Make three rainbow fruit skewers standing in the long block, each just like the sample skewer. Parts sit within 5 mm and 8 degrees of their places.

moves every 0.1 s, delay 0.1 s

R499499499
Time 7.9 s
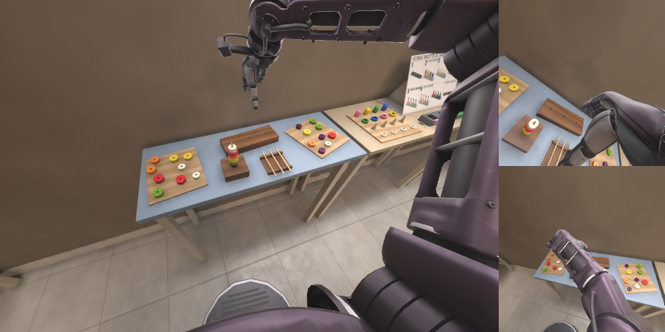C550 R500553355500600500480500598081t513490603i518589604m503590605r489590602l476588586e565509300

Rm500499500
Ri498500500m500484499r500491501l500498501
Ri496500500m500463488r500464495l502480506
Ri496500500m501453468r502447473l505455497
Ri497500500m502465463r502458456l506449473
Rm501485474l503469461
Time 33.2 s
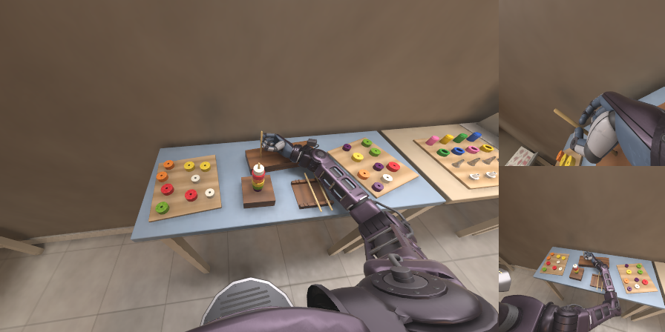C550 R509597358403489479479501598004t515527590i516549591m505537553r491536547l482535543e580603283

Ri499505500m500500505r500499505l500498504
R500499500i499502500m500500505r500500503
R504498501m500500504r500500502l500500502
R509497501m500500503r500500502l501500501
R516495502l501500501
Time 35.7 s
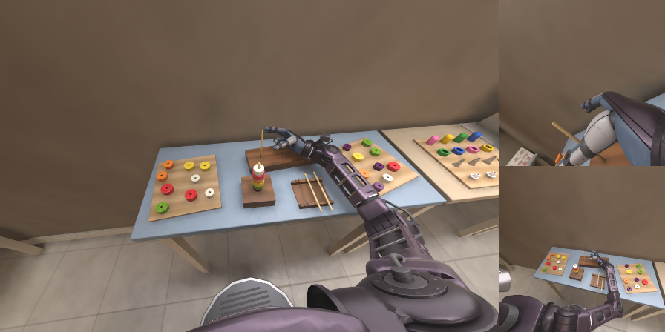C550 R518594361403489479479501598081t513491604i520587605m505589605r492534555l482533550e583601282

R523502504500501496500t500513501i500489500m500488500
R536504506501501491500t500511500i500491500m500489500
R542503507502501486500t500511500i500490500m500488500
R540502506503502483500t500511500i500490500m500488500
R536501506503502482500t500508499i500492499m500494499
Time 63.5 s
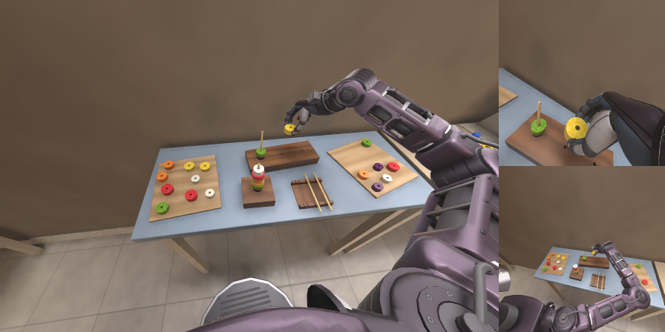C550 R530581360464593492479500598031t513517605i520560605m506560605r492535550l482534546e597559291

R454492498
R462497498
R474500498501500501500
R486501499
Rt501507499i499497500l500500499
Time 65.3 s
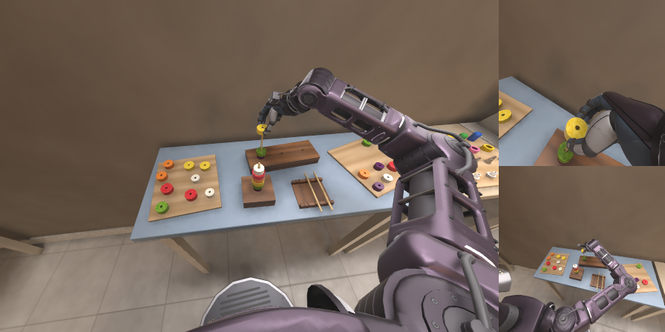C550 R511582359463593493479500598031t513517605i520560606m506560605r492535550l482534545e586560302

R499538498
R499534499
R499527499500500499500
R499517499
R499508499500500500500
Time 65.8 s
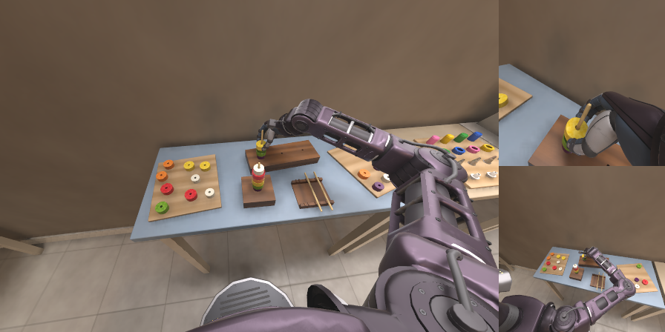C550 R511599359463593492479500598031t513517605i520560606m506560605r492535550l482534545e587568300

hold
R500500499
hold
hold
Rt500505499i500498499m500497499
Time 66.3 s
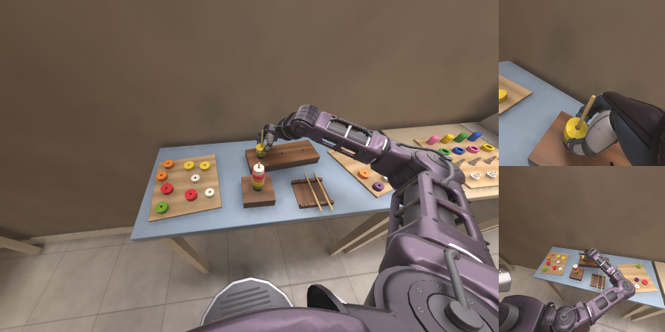C550 R511602359463593492479500598031t513516605i520560605m506560605r492535550l482534545e587569300

Rt500502500i500499500m500499500
Rt500499500i500501500m500501500
Rt500497500i500503500m500503500
Rt500496500i500504500m500504500
hold
Rt500499500i500503500m500503500r500500502l500500501
Rr500499504l500499503
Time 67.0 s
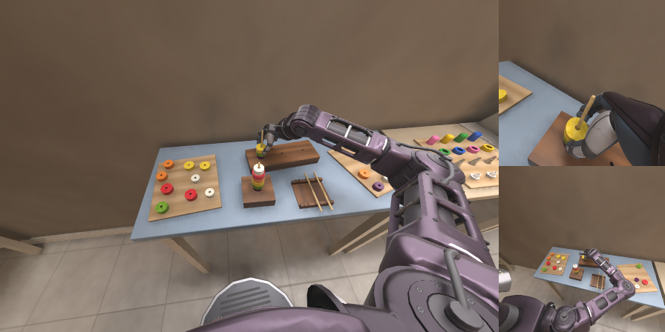C550 R511602359463593492479500598040t513512605i520564605m506565605r492535550l482534545e587569300

R500498499m500501500
R503492499r500499503l500500503
R510486499t500502500i500499500m500499500r500500502l501500503
R526486496t500501500l500500501
R542489492500502500500l500500501e528484475
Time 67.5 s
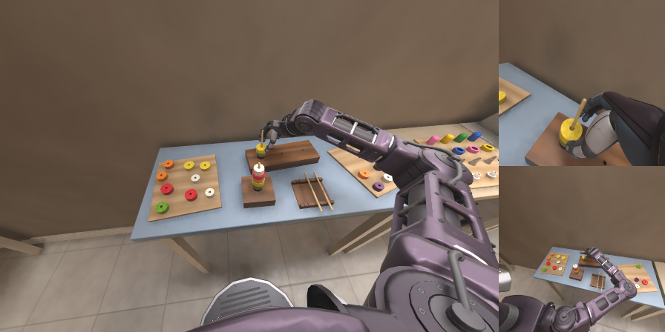C550 R514598359463593492479500598040t513513605i520566605m506566605r492534555l482533549e588567299

R552494489500504500500e532484467
R554499488500505500500
R554503488500506500500
R554505488500507499500
R553506487500508499500
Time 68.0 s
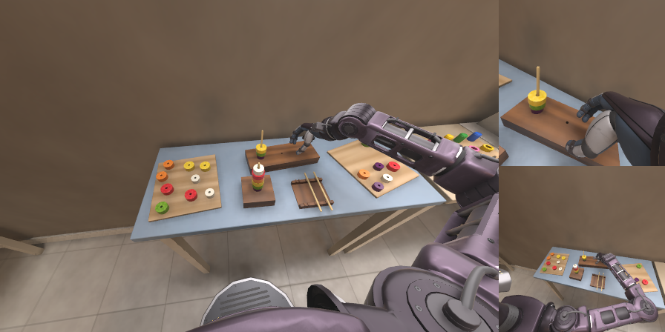C550 R542597353462593496488499599039t513514605i520565605m506565605r492534555l482533550e603561282

R553506487500508500500
R553506487499507500500
R553506488499507499500
R554507488500508499500
R554507488500508500500
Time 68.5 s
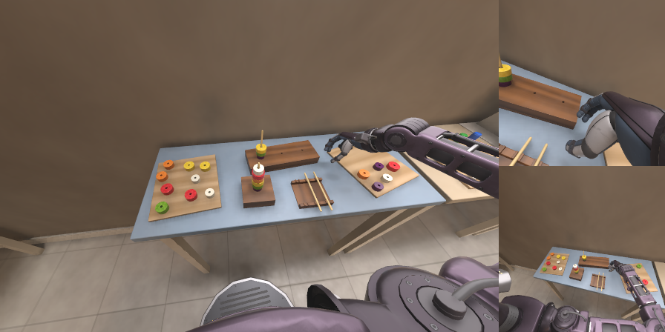C550 R571601347463593501502500600039t513514605i520565605m506565605r492534555l482533550e611552263

R554509487500507500500
R553511488500506500500
R547514490500505499500
R540517491500503499500
R526517494
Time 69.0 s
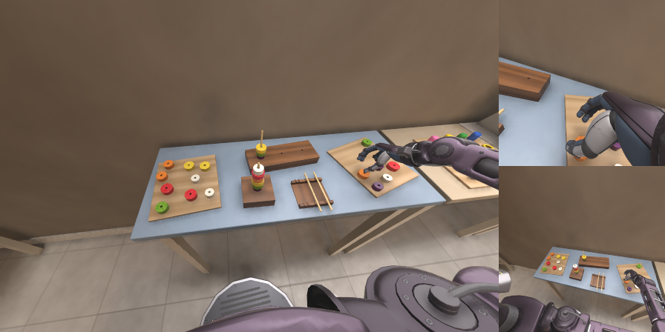C550 R598607341463593505513500599039t513514605i520565605m506565605r492534555l482533550e613547252

R512514497
R503508499
hold
hold
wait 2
R498500501
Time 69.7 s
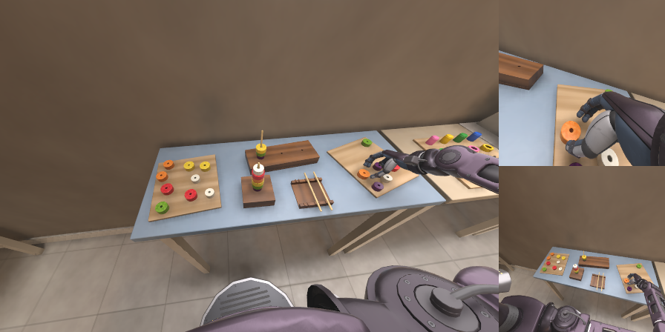C550 R604612339463593505513500599039t513514605i520565605m506565605r492534555l482533550e613548252

hold
hold
hold
R496505500500501500500
R494511501
R493512501
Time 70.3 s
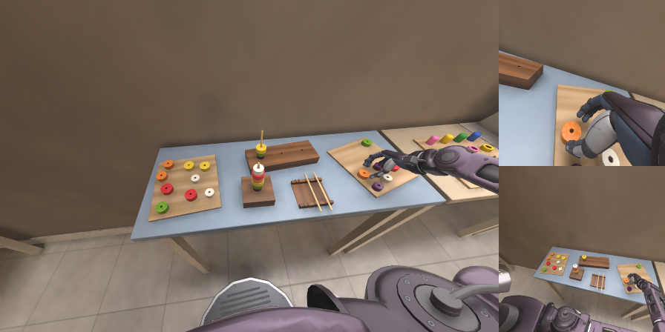C550 R603613340463593505514500599039t513514605i520565605m506565605r492534555l482533550e613548252

R494510501
hold
hold
hold
Rt500505500i500495500m500495500
hold
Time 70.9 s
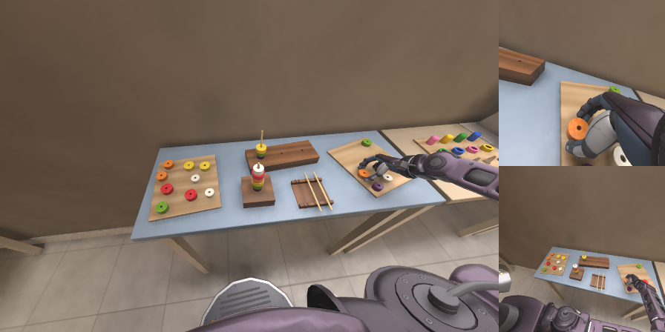C550 R602617340463593505514500599039t513514605i520565605m506565605r492534555l482533550e613549254

R499500500t500505500i500494500m500495500
Rt500505500i500494500m500494500
Rt500499500i500497500m500499500
Rt500505499m500498499
Rt500508498r500500498l501500498
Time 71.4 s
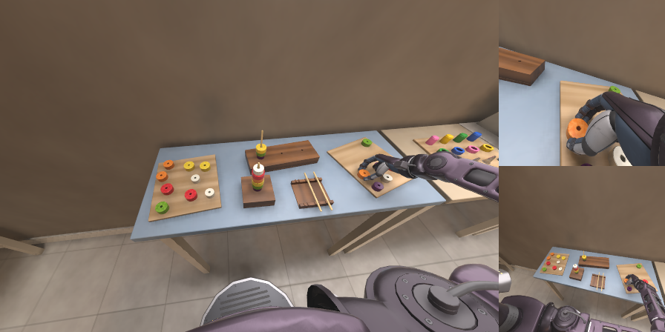C550 R602617340463593505514500599030t513517605i520558606m506559606r492534555l482533550e613549254

Rt500510498i500497499m500497499
Rt500508499m499496499r500500498
Rt500506499i499496499r500500498l500500498
Rr500500498
hold
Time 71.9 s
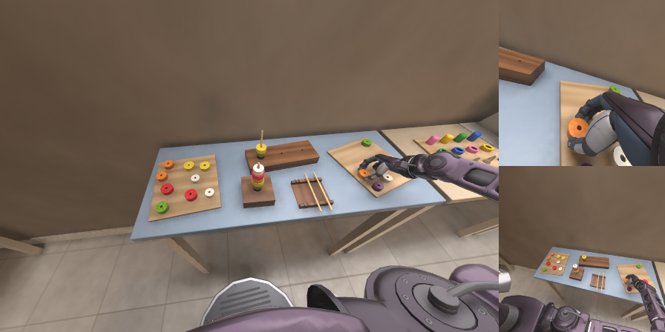C550 R602617340463593505514500599028t513519604i520559605m505560605r492534553l483533548e613549254

Rt501507499r499501498l500501498
R498495500
R497488500
R493476501
R487463502500499500500
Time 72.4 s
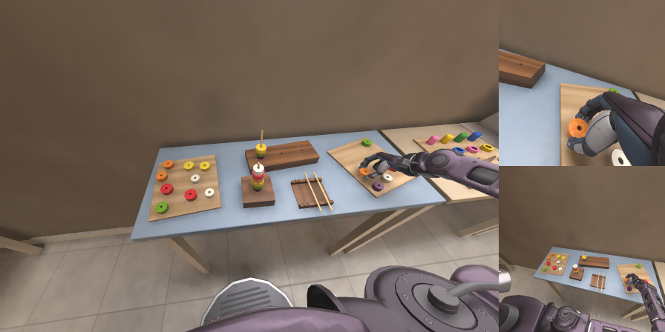C550 R601615340463593505514500599028t513518604i520559605m505560605r491535550l482534545e613548253

R476458504500497500500
R466461507500495500500e500500501
R457468509500494500500e499505510
R452474510500494500500e499508514
R449480510500494500500
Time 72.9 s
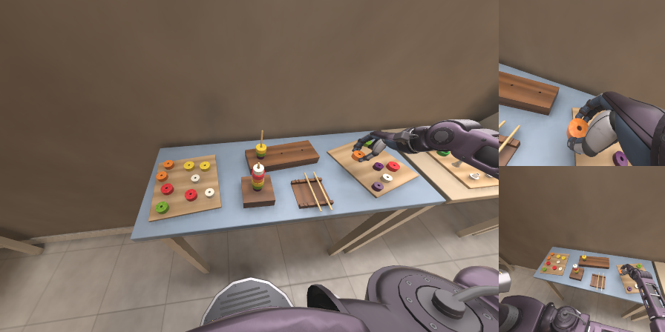C550 R585595343463593503507500600028t513518604i520559605m505560605r491535550l482534545e613547253

R447483511500493501500
R446486511500493501500
R447486511500493500500
R448486510500493500500
R447486510500493501500
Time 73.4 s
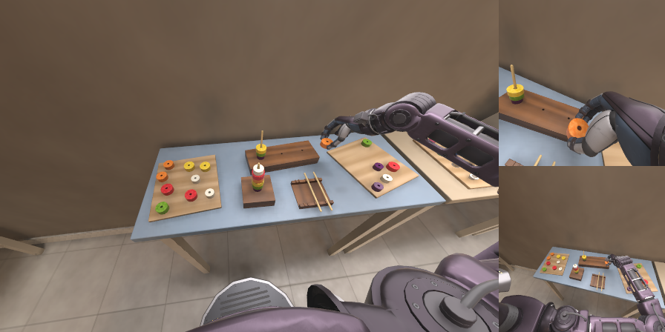C550 R558586349463593498495500600028t513518604i520559605m505560605r491535550l482534545e610553267

R447487510500493501500
R447488510500493500500
R447488510500494500500
R446489510501495500500
R449491510501496500500
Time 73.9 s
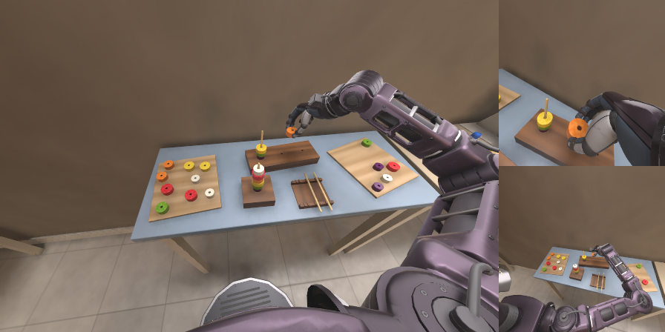C550 R530580355463593493483501598028t513518604i520559605m505560605r491535550l482534545e599560288

R452494509500497500500e471500530
R462497506
R474500503
R486502501
hold
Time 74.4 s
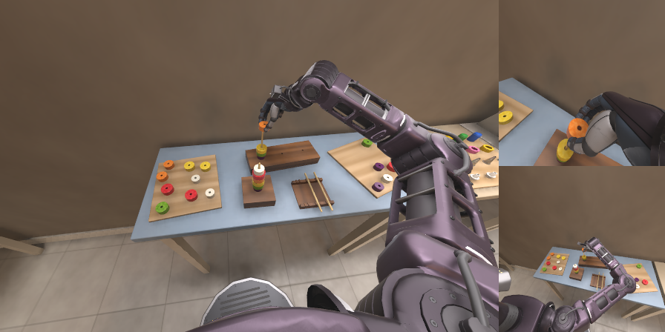C550 R511578359463593492479500598028t513518604i520559605m505560605r491535550l482534545e585561303

hold
R499499499t499507499m501496499
R499499499
hold
hold
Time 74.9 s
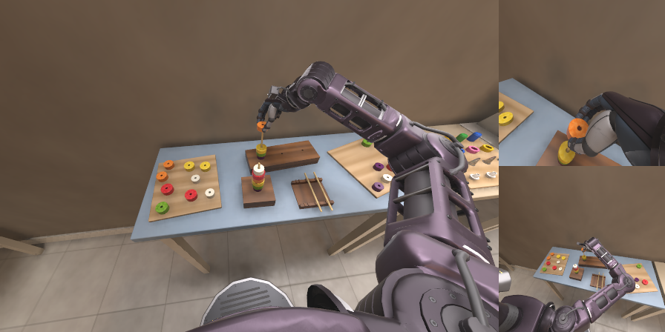C550 R510578359463593492479500598028t512518605i520558605m506560605r491535550l482534545e584561303

R500499498
hold
R500499498t502507499
hold
hold
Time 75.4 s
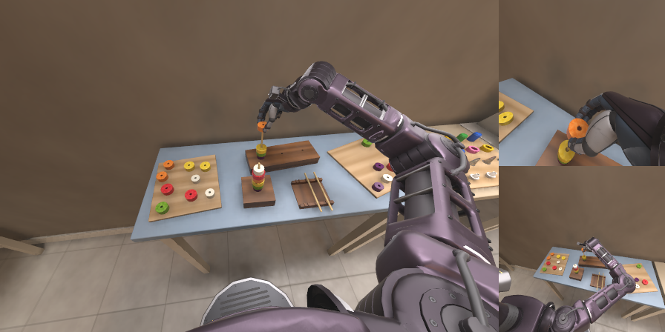C550 R510578359463593492479500598028t512518605i520558605m506559605r491535550l482534545e584561303

hold
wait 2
R499501500
R499503500
R499506500
R499508499
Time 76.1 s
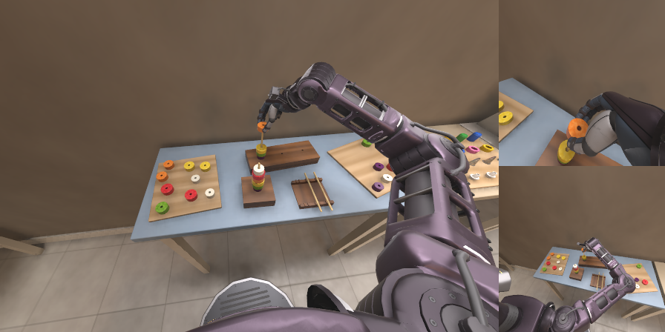C550 R510579359463593492479500598028t513518605i520558605m506559605r491535550l482534545e584561303

R499513499
R499519498
R499525498
R499529499
R500527499
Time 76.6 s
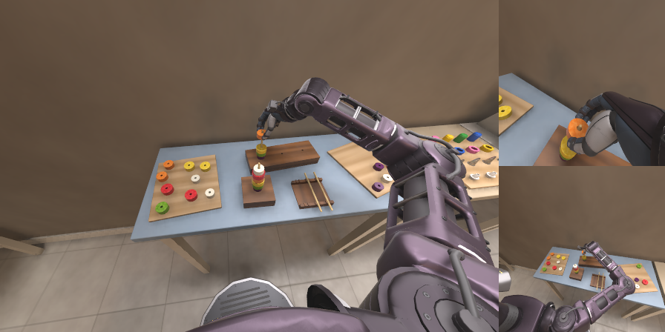C550 R510588359463593492479500598028t513518605i520558605m506559605r491535550l482534545e585565302

R500521499
R499514499
R499507499
R499502499
hold
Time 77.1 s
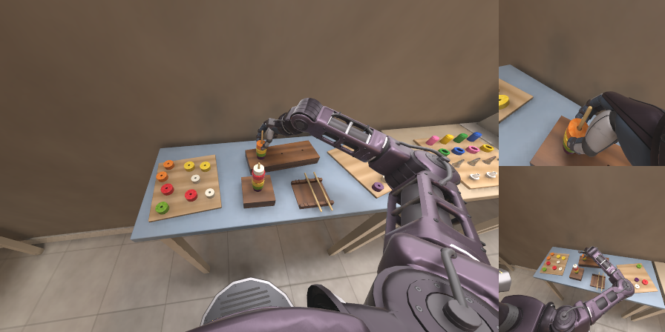C550 R510598359463593492479500598028t513518605i520558605m506559605r491535550l482534545e586569300

hold
Rt500504500i500498500m500498500
Rt500499500i500499500m500499500
Rt500498500i500502500m500502500
Rt500496500i500505500m500504500
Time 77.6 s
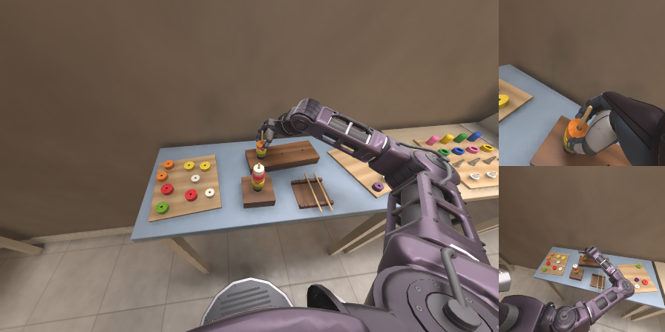C550 R510598359463593492479500598029t513517605i520559606m506560606r491535550l482534545e586569300

Rt500496500i500505500m500505500
Rt500498500i500504500r500500501l500500501
Rr500500502
Rr500500503l500500502
R501496499
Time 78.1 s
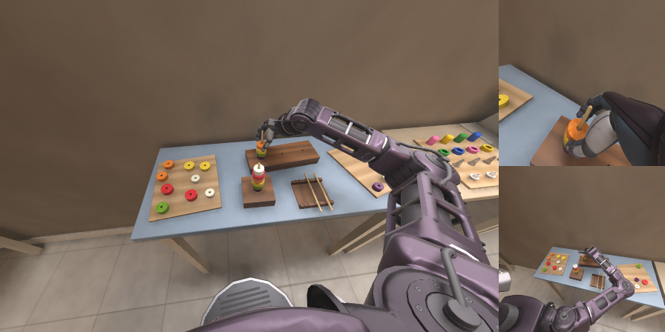C550 R510598359463593492479500598039t513513605i520564606m506565606r491535551l482534546e586569300

R504488500
R509475501i500501500m499501500r500500502l500500501
R514461503l500500501
R513454500l500500501
R504455495e502477502
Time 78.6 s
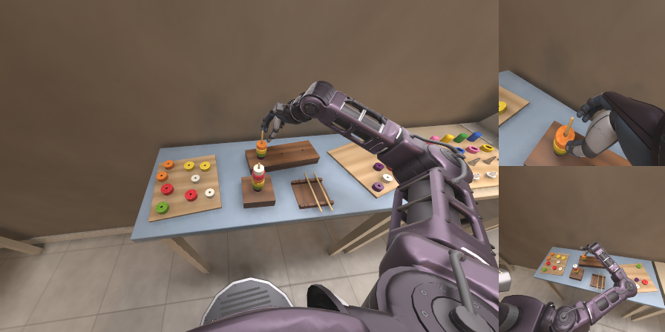C550 R515586360463593492480500598040t513513605i520565606m505566606r491535554l481534548e587565300

R488466487r500499501l501500501e496477506
R468483479e490480510
R455497474e486481513
R451504472l500499501e480484515
R451507471e476485516
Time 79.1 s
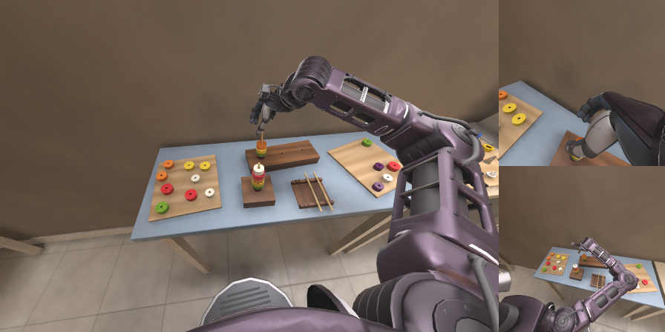C550 R502574351463593492480500598040t513513605i520565606m505566606r491534555l482534549e584554304

R451510471e472485517
R453516471e468488517
R457523472e469490515
R460531473e466503515
R464536475e466508513
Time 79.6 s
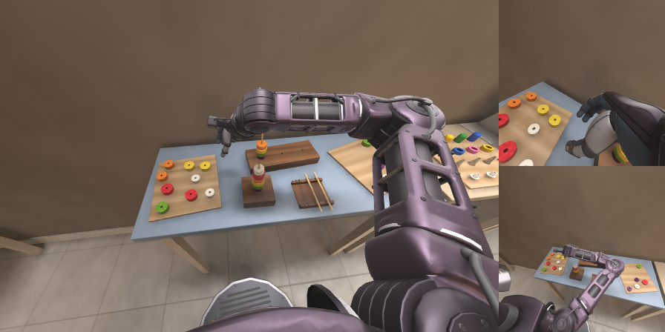C550 R478584336463593492479500598040t513513605i520565606m505566606r491534555l482533550e569547313

R466540476e466512512
R467539477e462509510
R468538477e460510509
R470537479
R476528483e468510503
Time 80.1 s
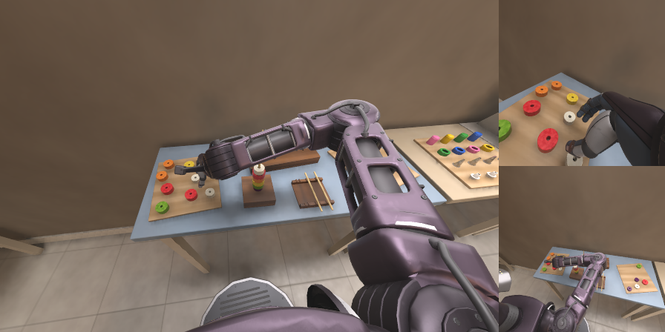C550 R461604325463593492479500598040t513513605i520565606m505566606r491534555l482533550e549552319

R484520487e476503501
R491510493e488499501
Re495501500
hold
R500499499
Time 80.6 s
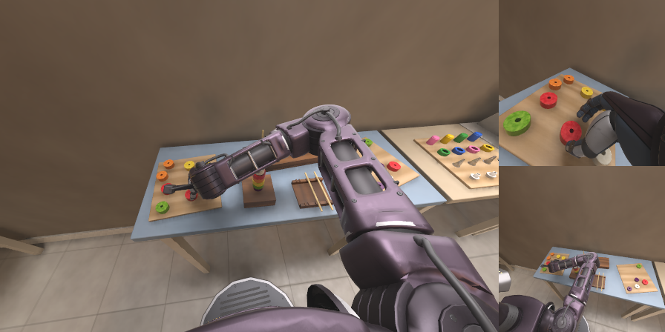C550 R455612320463593492479500598040t513513605i520565606m505566606r491534555l482533550e539555320

hold
R498502499
R496507499
R495511498
R495511498
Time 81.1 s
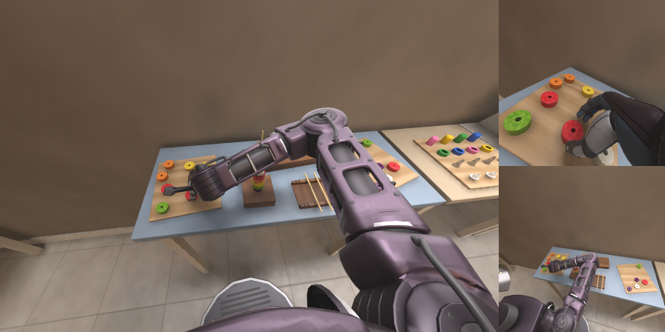C550 R454614320463593492479500598040t513513605i520565606m505566606r491534555l482533550e538557320

R496508499
hold
hold
Rt500506500i500494500m500494500
hold
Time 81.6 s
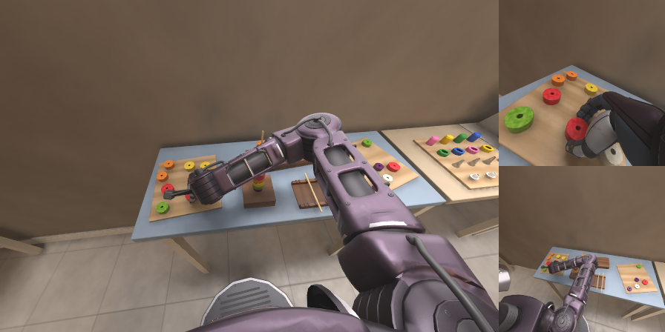C550 R453617320463593492479500598039t513514605i520565606m505566606r491534555l482533550e537560320

Rt500506500i500494500m500494500
Rt500502499i500498499m500498499
Rt500507498i499497499m500497498r500500498l501500499
Rt500508498l501500498
Rm500497499r500500497
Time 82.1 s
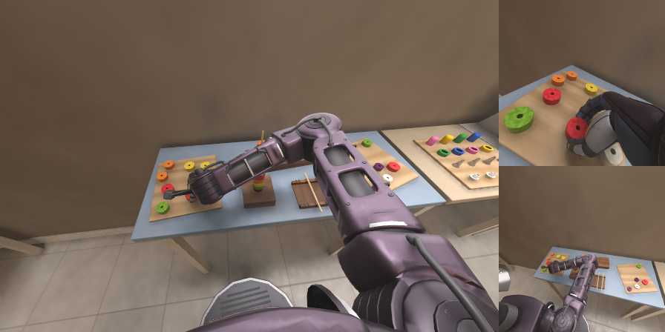C550 R453617320463593492479500598031t513517604i520560605m505561605r491534555l482533549e537560320

Rl500500498
Rr500500498l500500498
Rt501506499r500500498
hold
R500498499i500497499r500501498l500501499
R500491499
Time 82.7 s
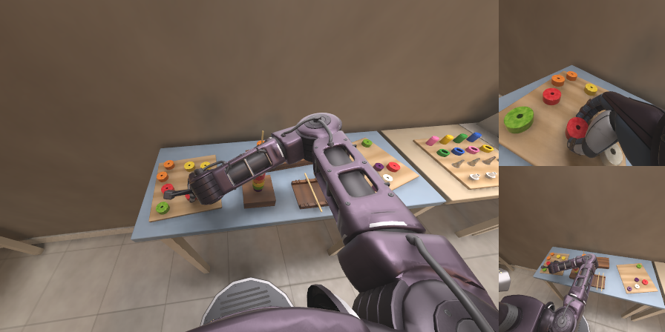C550 R453617320463593492479500598031t513518604i519561605m505561605r492533551l482533546e537560320

R501482500
R504467502
R509456506500501499500e509452499
R519454512500502499500e519447496
R529460519500504500500e535463493
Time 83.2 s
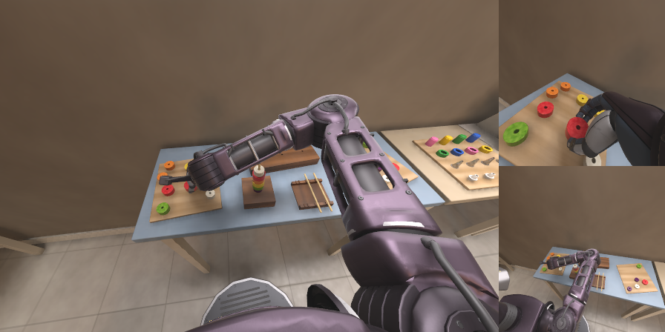C550 R456603322464593493480500598031t513518604i520560605m505561605r492534550l482534545e539551320

R537470523500504500500e543480490
R542475528500504500500
R543481528500504500500
R543482529500504500500
R543482529500504499500
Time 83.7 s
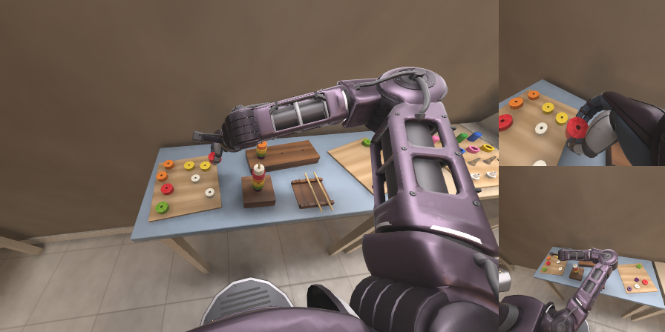C550 R477587336463593495488500599031t513518604i520560605m505561605r492534550l482534545e561536314

R543481529500504499500
R543482529501504500500
R542484528501504500500
R540489526500503500500
R537494524500502500500
